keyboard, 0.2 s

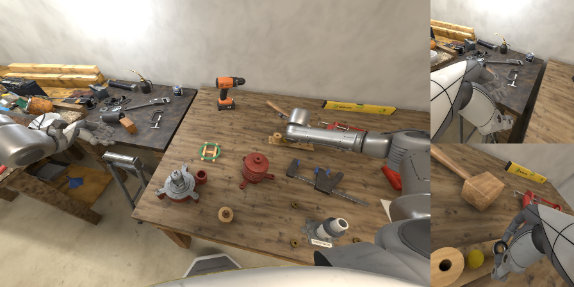R 436 636 588, 0 100 0, 84 0 55, 13, tips 16 30 122, 18 71 123, 7 49 68, -11 47 60. L -389 424 397, 54 77 35, 54 0 -84, 34, tips 14 -26 134, 26 -76 135, 7 -76 136, -11 -43 71. Base. Camera 690, 0 76 65, 100 0 0

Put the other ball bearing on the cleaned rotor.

R> r36 x13 L> x1
